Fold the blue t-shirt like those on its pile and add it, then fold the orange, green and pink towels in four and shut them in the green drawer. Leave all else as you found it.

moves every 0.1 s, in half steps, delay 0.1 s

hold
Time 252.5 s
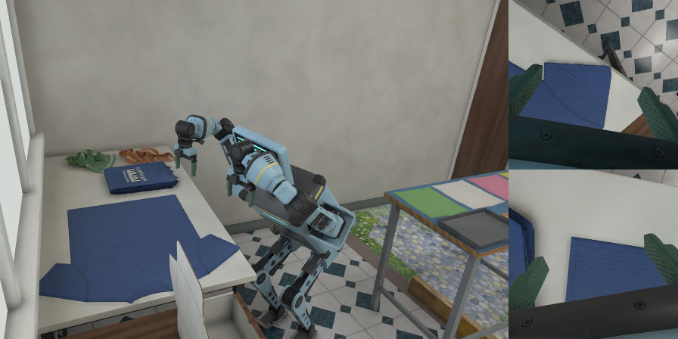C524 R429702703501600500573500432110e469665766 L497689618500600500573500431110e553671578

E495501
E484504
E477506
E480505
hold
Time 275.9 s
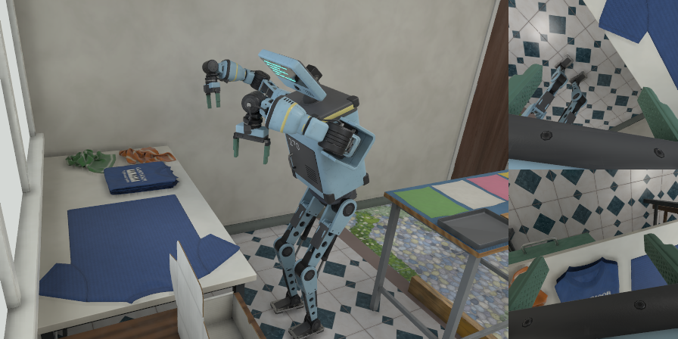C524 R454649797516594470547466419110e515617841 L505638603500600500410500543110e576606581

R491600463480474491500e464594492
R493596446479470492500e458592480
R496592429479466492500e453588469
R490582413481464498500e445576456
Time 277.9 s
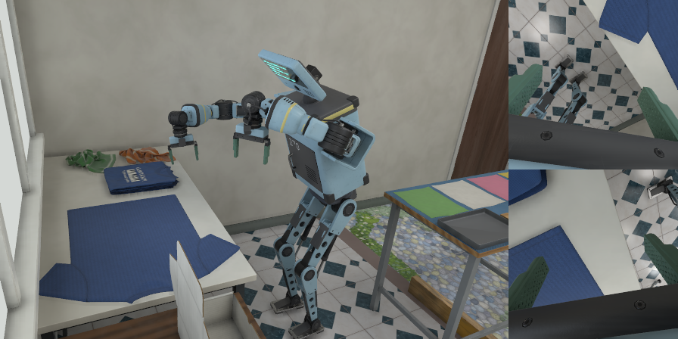C524 R426694715515599491595488528110e468642779 L505638603500600500410500543110e576606581

R483482476508484515500e496476467
R485482480507488514500e498478477
R487486485506492512500e500482482
R493492492504494506500
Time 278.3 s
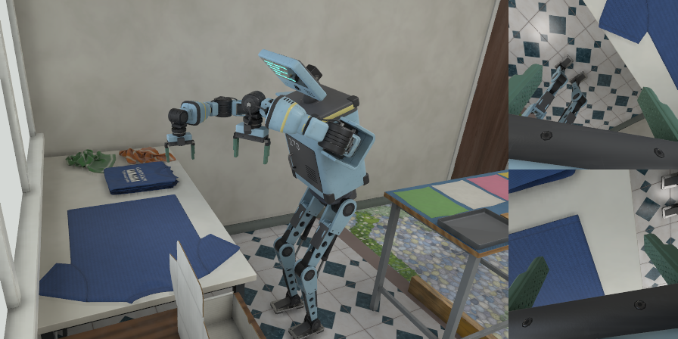C524 R422689709503600498592498539110e467636772 L505638603500600500410500543110e576606581

hold
R500500500
hold
hold
R499506497500500500497 L496516500500494500497
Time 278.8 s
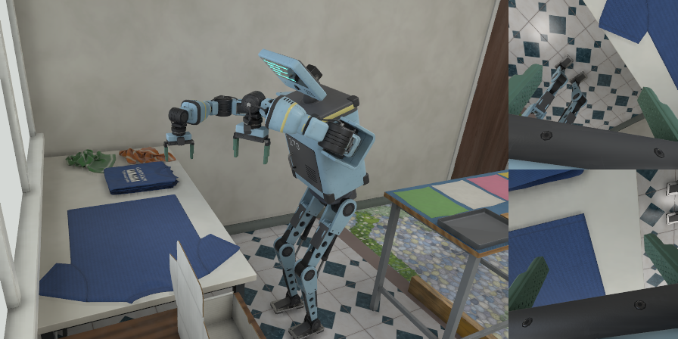C524 R421688708500600500591500542110e467635770 L505638603500600500410500543110e576606581

R495514496 L492536498500488500492
R492524494500500500495 L487560498500482500500
R490528493500500500489 L484574497500476500494e496522494
R490532493 L484582497500474500500e494522493
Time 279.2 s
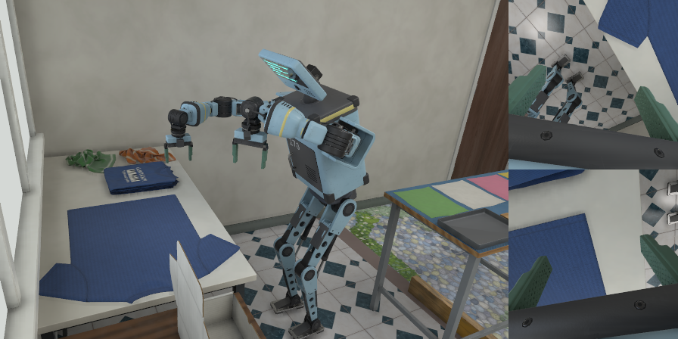C524 R420691707500600500591500542102e467636769 L503645603500600500407500536102e575609581

R490532493500500500495 L483582499500474500495
R490530493 L483582499500474500500
R490526493500502500494 L481580498500476500494
R490532493 L481582498500476500500
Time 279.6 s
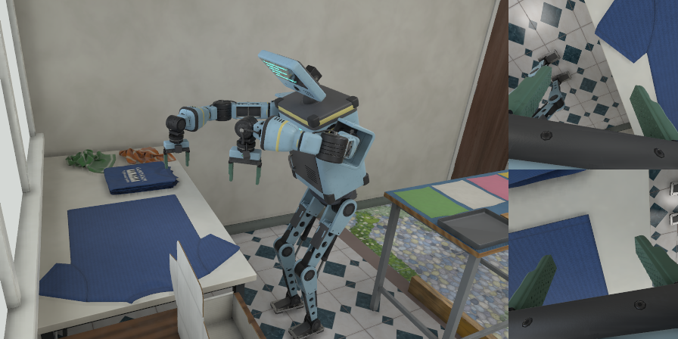C524 R418697706500600500591500542091e467640766 L499663602500600500401500517091e573615579

R490534493500500500494 L483582499500474500494e484528501
R489530495 L484582497499474502500e486526502
R490530493499500502495 L482582496499474502495e483528503
R490534493 L484584497500474500500
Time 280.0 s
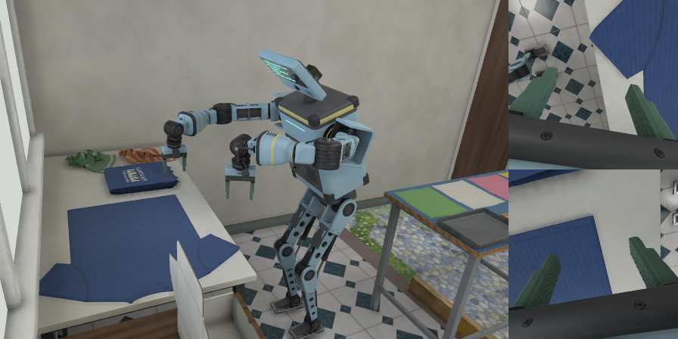C524 R416703704500600500591500541079e468643761 L495680602500600500400500498079e570621580

R490532493500500500494 L483582499500474500494
R488528492 L481578498500474500500
R491532496500500500495 L483582499500474500495
R490530493 L484582497500474500500e476534513
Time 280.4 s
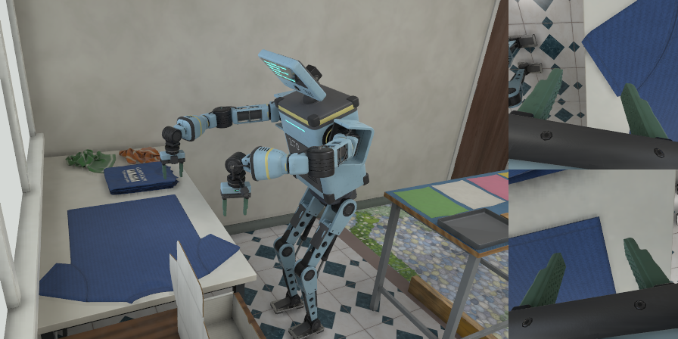C524 R414711703500600500591500541068e468647757 L491698601501600500402501478068e565629581

R490530493500500500497 L484580497500476500497e475532515
R492524494 L486564498499480502500
R495520497 L491550500500486500500
R496506498 L494520499499492502500
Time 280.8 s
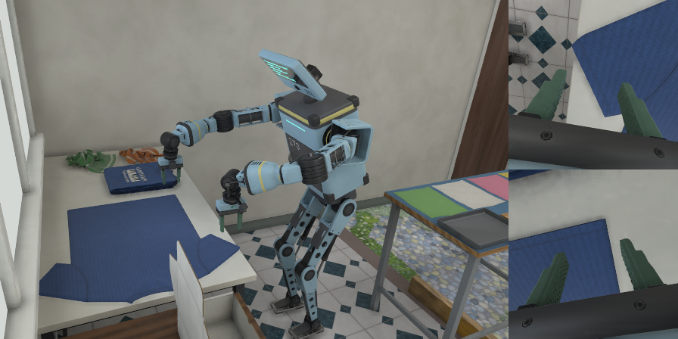C524 R412717701501600500591499541060e470650751 L488715600501600500408501462060e560637584

hold
L500500500
L500500500
R500502500 L500502500
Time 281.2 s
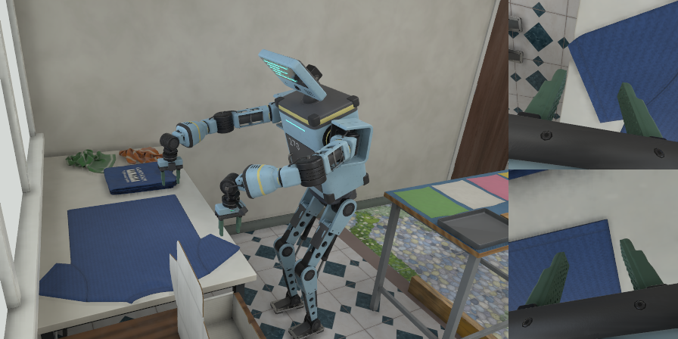C524 R411718701500600500591500541060e470650750 L487718600500600500409500458060e559639584

R500508500 L500506500
R501516498 L501516498
R503526499 L502526496
R503532499 L502534496
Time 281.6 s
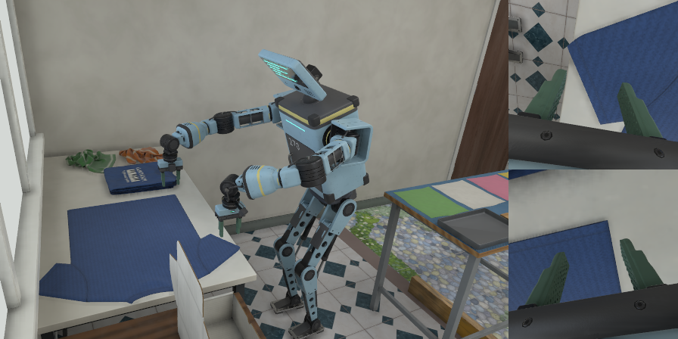C524 R411720701500600500591500541060e471651749 L487719600500600500409500458060e559639584

R504536497 L503536499
R504536497 L503536499
R504536497 L504536497
R503536499 L503534495
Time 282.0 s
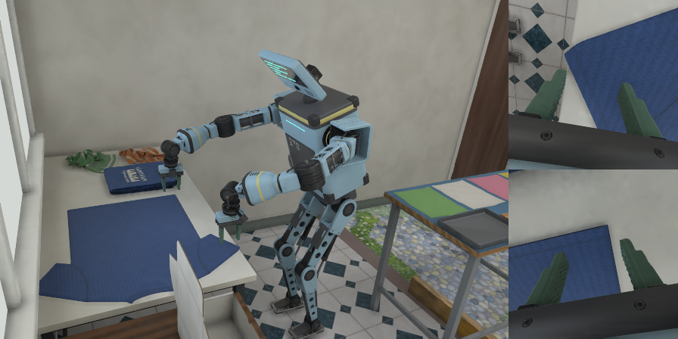C524 R412727701500600500591500541060e472655746 L488727600500600500409500458060e558644585

R503530499 L504530497
R502520501 L501520498
L501510498
hold
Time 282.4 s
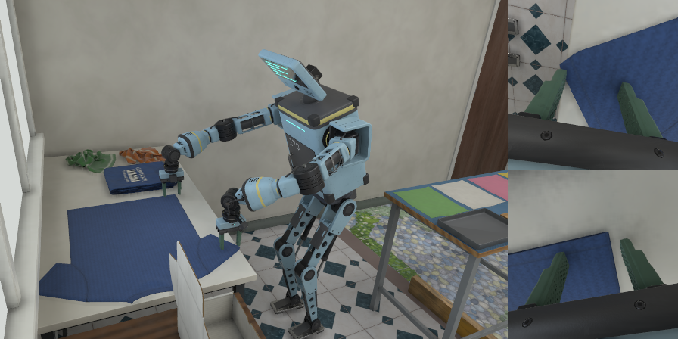C524 R413733700500600500591500541060e474658743 L488733599500600500409500458060e558647586

R500500500 L500500500
Le497494501
hold
hold
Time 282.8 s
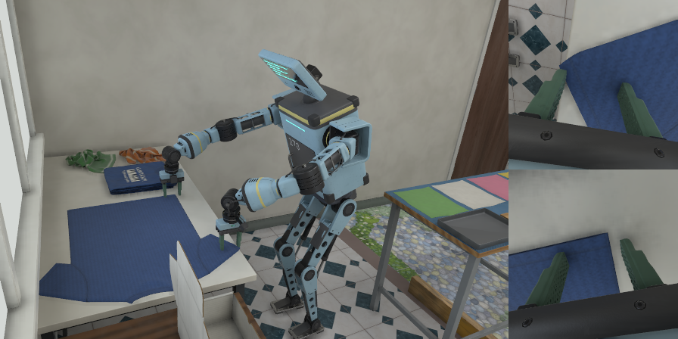C524 R413733700500600500591500541060e474658743 L488733599500600499409500458060e558647586

hold
R501502498 L500502500
R499504497 L500504500
R498506499 L500506500
R498506499 L500506500
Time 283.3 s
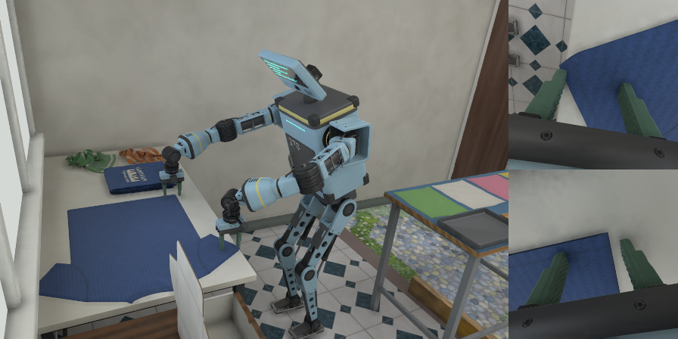C524 R413734700500600500591500541060e475658742 L488734599500600499409500458060e558647586

hold
L500506500
hold
hold
R499502502
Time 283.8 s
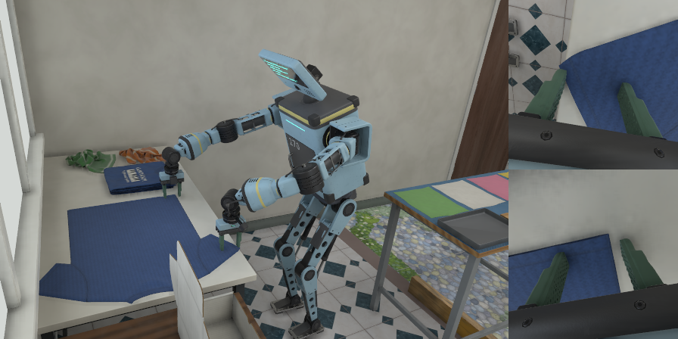C524 R413735700500600500591500541060e475659740 L488734599500600499409500458060e558647586

R499504502
hold
R500504500
R500506500
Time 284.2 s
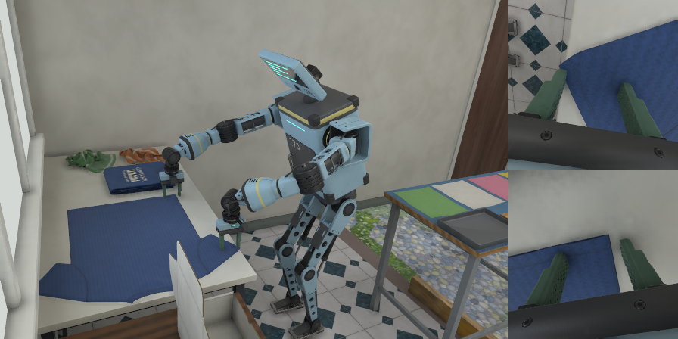C524 R413735700500600500591500541060e475659740 L488734599500600499409500458060e558647586

hold
hold
R500504500501500498492 L500506500501500498490
L500506500501500498490
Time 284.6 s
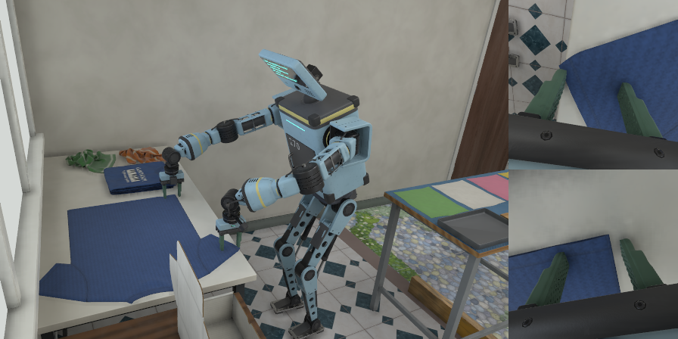C524 R413735700500600500591500541060e475659740 L488734599500600499409500458060e557647586

L500506500500500500490
hold
hold
R502504501500500500490 L500506500500500500492
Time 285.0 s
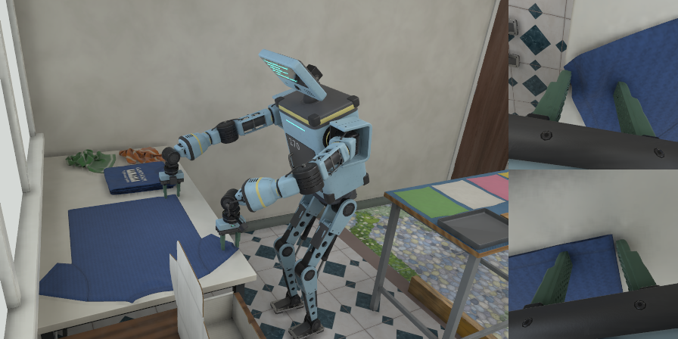C524 R412735700500600500591500541052e476659738 L488734599500600500409500459050e557647586

R502504501500500500490
hold
hold
R502504501501500498492 L503506499501500498492
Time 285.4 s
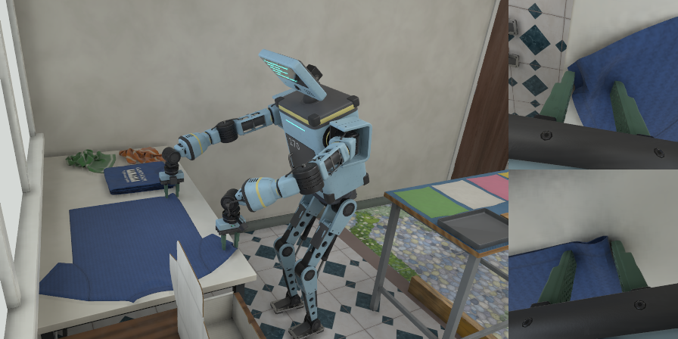C524 R412735700499600499591501542042e475659741 L488734599500600500409500459042e557647586

hold
L500506500
hold
hold
R502504501501500498492 L500506500500500500492
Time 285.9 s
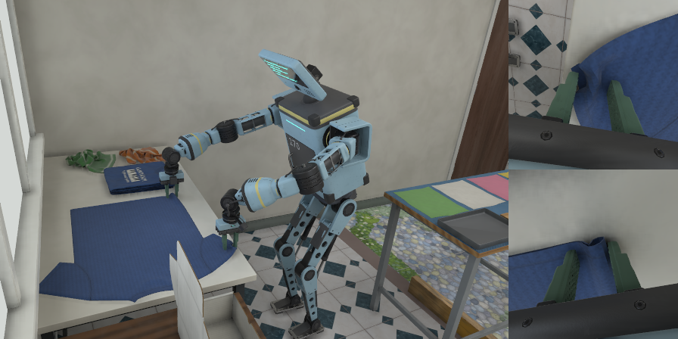C524 R412735700500600500591501542034e475659740 L488734599500600500409500459034e557647586

hold
hold
hold
R502504501500500500492 L501506498500500500492
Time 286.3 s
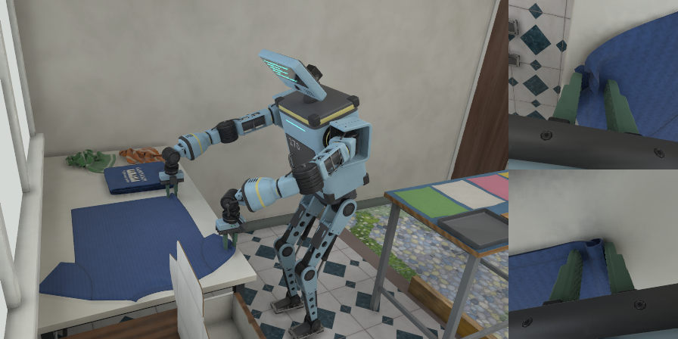C524 R412735700500600500591500542026e476659739 L488734599500600500409500459027e557647586

hold
hold
hold
R500504500501500498492 L503506499500498500491
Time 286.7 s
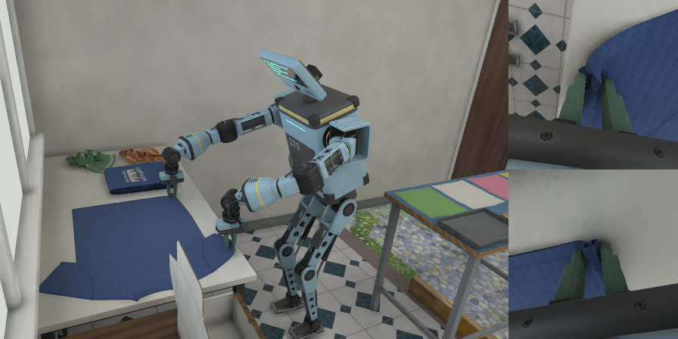C524 R413735700499600499591501542019e475659741 L488734599500600500409500459019e557647586

L503506499500498500491
R503504499
hold
hold
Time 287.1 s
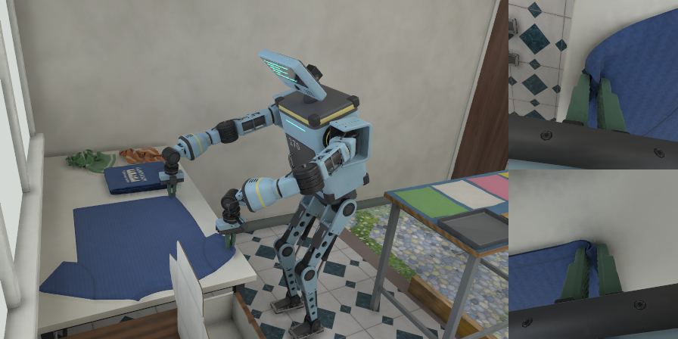C524 R412735700500600500591500542011e476659739 L488734599499600500409499458010e558647586

hold
R502504501500502500494 L501506498501500498495
R502506501500502500494 L501506498499500497495
R500506500500500500495
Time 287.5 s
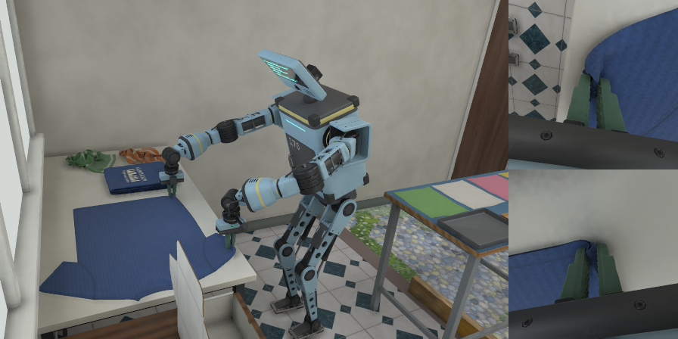C524 R413735700500600500591500541010e475659740 L488734599500600500409500458004e558647586

L502506501500500500500
hold
hold
hold
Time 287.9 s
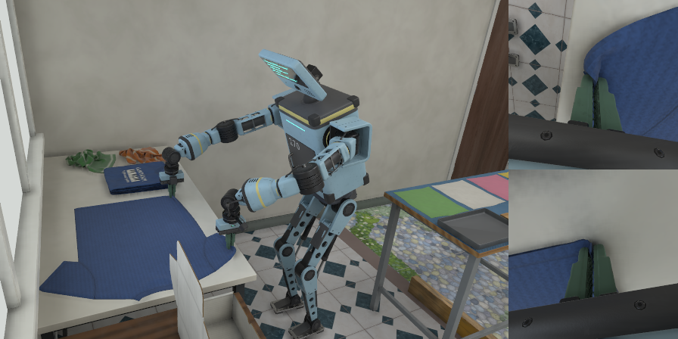C524 R413735700499600500591501541004e475659740 L488734599500600500409500458004e558647586

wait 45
R502496501 L503500499
R505488503 L506494501
R514482507e479484559 L516488508
R525480512e477482571 L527486513
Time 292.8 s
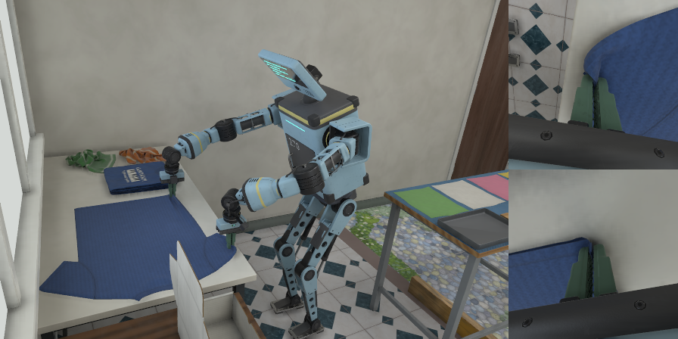C524 R413733701500600500591500541004e474659744 L489733599500600500409500458004e558647586

R536486517 L535490515
R539494516 L539494516
R539498516 L538496518
R539500516 L538500518e521488488
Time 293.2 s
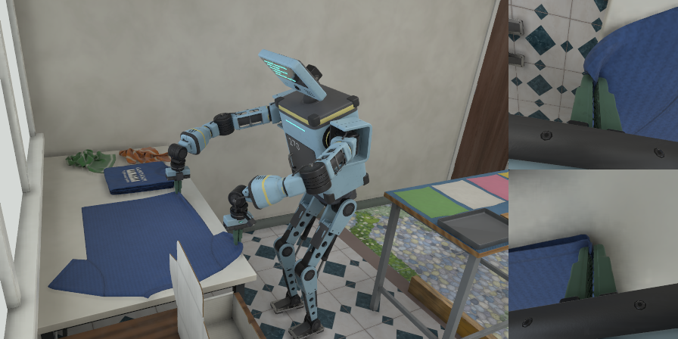C524 R421731704499600500591501541004e470656759 L496731602500600500409500458004e563644582

R538500518 L538500518
R536500517 L536498517
R532502513 L532502513
R523500509 L523502509
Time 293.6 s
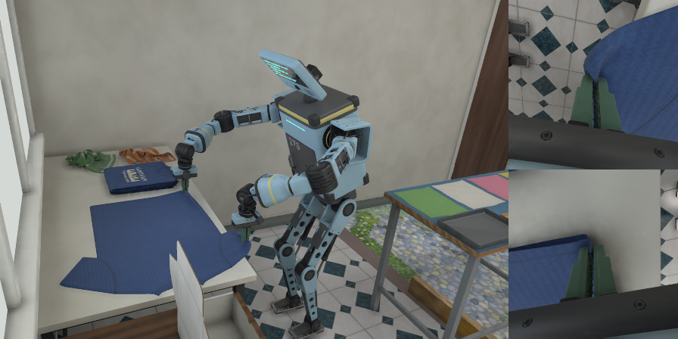C524 R429731708500600500591501541004e470655770 L504731606500600500409500458004e568643579

R511500505 L511500505
R504502502
hold
hold
hold
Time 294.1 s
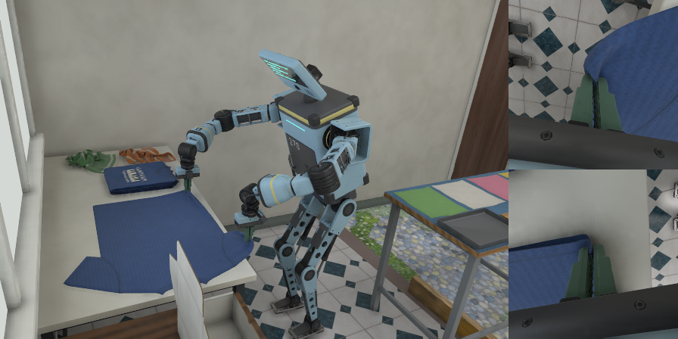C524 R431731709500600500591500541004e470655773 L506731607500600500409500458004e570642578

hold
R509502504 L509500504
R520500509 L520500509
R533500515 L533500514
R541500517 L540500519
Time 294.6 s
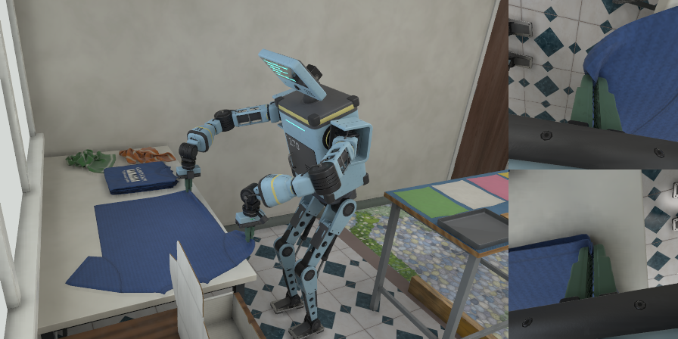C524 R433731709500600500591500541004e470655775 L508731608500600500409500458004e571642578

R543502521e503494537 L543500521
R544500519e503492535 L543498521e522492491
R544500519e504494533 L544498519
R544500519 L543498521
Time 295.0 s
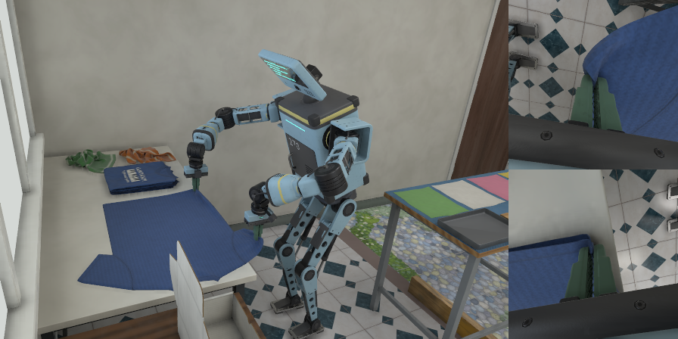C524 R442731713500600500591500541004e471654783 L517731612500600500409500458004e576642576

R543502521 L544500519
R542500518 L542500520
R535500515 L534500516
R523500511 L525500512
